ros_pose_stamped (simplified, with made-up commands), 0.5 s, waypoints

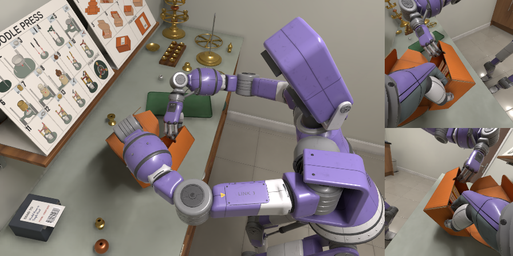R 513 -151 108, -26 17 -95, 17 98 13, 4, tips 14 43 123, 20 61 125, 5 63 125, -13 65 121. L 536 78 163, -24 28 -93, 2 96 29, 4, tips 14 -39 123, 19 -57 125, 5 -59 125, -13 -61 121. Base. Camera 321 701 1000, 12 -71 -69, -97 -24 8
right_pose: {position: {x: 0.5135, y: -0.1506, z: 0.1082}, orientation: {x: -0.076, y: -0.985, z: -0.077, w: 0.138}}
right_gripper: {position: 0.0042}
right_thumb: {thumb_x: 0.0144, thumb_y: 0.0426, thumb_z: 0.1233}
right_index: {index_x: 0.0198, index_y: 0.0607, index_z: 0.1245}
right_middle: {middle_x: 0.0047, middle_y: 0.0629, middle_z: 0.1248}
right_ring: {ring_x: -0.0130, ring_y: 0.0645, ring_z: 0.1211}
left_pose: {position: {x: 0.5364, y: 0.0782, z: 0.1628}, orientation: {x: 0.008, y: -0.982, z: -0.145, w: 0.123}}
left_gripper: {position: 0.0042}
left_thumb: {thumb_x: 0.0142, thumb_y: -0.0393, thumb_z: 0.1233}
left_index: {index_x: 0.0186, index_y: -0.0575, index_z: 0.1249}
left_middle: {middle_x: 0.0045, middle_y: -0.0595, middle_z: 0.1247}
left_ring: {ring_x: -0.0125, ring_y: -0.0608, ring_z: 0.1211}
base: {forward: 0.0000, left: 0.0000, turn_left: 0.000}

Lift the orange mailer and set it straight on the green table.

right_pose: {position: {x: 0.4897, y: -0.1439, z: 0.0980}, orientation: {x: -0.074, y: -0.996, z: -0.048, w: 0.023}}
right_gripper: {position: 0.0000}
right_thumb: {thumb_x: 0.0189, thumb_y: 0.0706, thumb_z: 0.1084}
right_index: {index_x: 0.0197, index_y: 0.0449, index_z: 0.1186}
right_middle: {middle_x: 0.0049, middle_y: 0.0540, middle_z: 0.1209}
right_ring: {ring_x: -0.0126, ring_y: 0.0594, ring_z: 0.1194}
left_pose: {position: {x: 0.5037, y: 0.0893, z: 0.1397}, orientation: {x: 0.020, y: -0.994, z: -0.109, w: 0.012}}
left_gripper: {position: 0.0000}
left_thumb: {thumb_x: 0.0194, thumb_y: -0.0680, thumb_z: 0.1086}
left_index: {index_x: 0.0195, index_y: -0.0392, index_z: 0.1170}
left_middle: {middle_x: 0.0048, middle_y: -0.0516, middle_z: 0.1212}
left_ring: {ring_x: -0.0120, ring_y: -0.0560, ring_z: 0.1193}
base: {forward: 0.0001, left: -0.0001, turn_left: 0.000}
